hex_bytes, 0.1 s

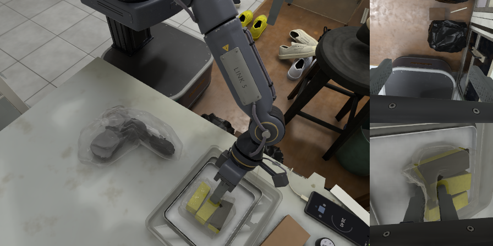R 94 598 163, -36 84 -41, -55 -55 -63, 18. L 264 376 597, 0 100 0, -57 0 -82, 110. Camera 640, 2 85 53, 100 -2 0

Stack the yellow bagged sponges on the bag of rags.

80083F79F800800800E03800800800800800800000
